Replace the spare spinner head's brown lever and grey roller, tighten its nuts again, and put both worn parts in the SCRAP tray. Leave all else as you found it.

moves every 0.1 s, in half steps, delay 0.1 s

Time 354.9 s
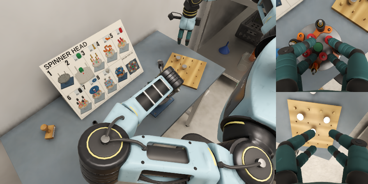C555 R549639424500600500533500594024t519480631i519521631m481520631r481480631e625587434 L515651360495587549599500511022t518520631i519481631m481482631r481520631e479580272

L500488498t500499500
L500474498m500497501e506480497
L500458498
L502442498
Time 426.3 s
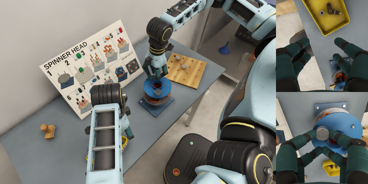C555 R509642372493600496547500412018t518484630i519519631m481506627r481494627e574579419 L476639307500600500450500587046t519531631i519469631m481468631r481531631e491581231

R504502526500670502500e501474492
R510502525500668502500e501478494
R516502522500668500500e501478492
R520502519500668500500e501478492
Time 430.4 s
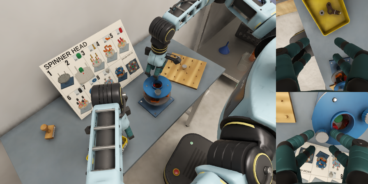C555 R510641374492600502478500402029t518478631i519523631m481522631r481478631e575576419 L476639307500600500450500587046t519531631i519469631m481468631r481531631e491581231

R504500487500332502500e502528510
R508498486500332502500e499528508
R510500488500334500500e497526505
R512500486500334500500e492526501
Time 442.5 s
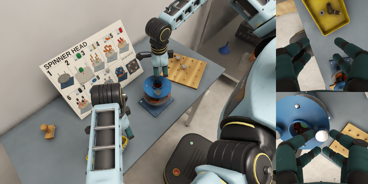C555 R516642374509600502476501597026t518479631i519522631m481509626r481490627e573568414 L476639307500600500450500587046t519531631i519469631m481468631r481531631e491581231

R492498510500334500500t500499500m500511503r500491503e495518505
R492498510500334500500m500511504r500490504e497518507
R491500508500334500500t500498500m500508502r500492502e499520508
R491500506500334500500m500505502e502520512
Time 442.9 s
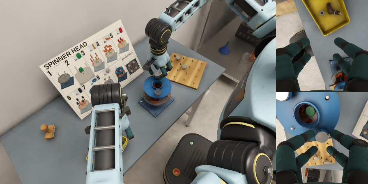C555 R514642376504600507409501542028t518478631i519523631m481519630r481481630e573570415 L476639307500600500450500587046t519531631i519469631m481468631r481531631e491581231

R490500502500334500500r500497501e502522512
R489498498500332500500e504520513
R491500493500332500500e504524513
R491498493500332502500e506522513
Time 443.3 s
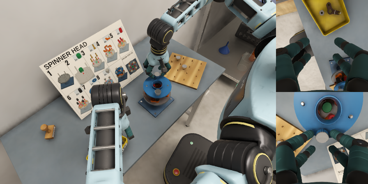C555 R512642376497600507410501456029t518477631i519523631m481522631r481478631e573574417 L476639307500600500450500587046t519531631i519469631m481468631r481531631e491581231

R492500491500334502500e506522513
R496498489500334502500e506524513
R498498488500334500500e506524513
R502500487500332500500e504522510
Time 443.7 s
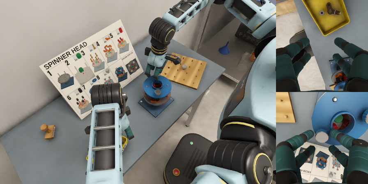C555 R510642374492600502478500402029t518477631i519523631m481522631r481478631e575577420 L476639307500600500450500587046t519531631i519469631m481468631r481531631e491581231

R504500487500332500500
R508500486500332502500
R510498488500334502500
R512502486500334502500e496522503
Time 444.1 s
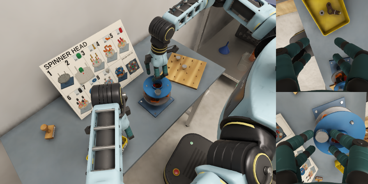C555 R511642372493600495563500422029t518477631i519523631m481522631r481478631e575581421 L476639307500600500450500587046t519531631i519469631m481468631r481531631e491581231

R513502483500334500500e491518497
R518504485500332500500e489518496
R520502488500340500500e491518497
R517502495500382500500e494516499
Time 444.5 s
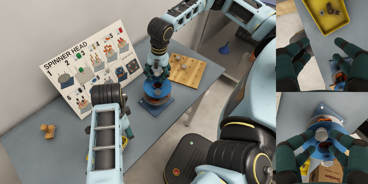C555 R513642369500600492600500499029t518477631i519523631m481522631r481478631e574584421 L476639307500600500450500587046t519531631i519469631m481468631r481531631e491581231

Re498508500
hold
R504500499
hold
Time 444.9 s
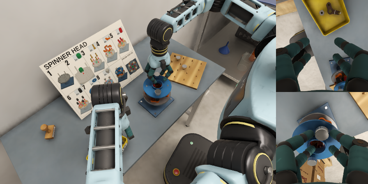C555 R514643369502600492596500528029t518477631i519523631m481522631r481478631e573585421 L476639307500600500450500587046t519531631i519469631m481468631r481531631e491581231

hold
Rt500504500i500495500m500495500r500505500
hold
R502498500500502500500i500495500m500495500r500505500
R500498500500512500500t500504500i500498500m500496500r500504500
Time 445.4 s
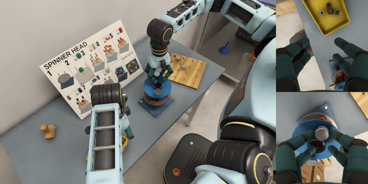C555 R514643369502600492596500528023t518480631i519520631m481519631r481481631e573585420 L476639307500600500450500587046t519531631i519469631m481468631r481531631e491581231

R496498499500550500500t500508497i500486495m500487495r500513495
R488498500500596502500t500525487i500461476m500463477r500537477e502490500
R484498501500632502500t501537474i500448452m500452454r500548454e502484498
R481498505500652502500t501538472i500448447m500459456r500541456e502482498
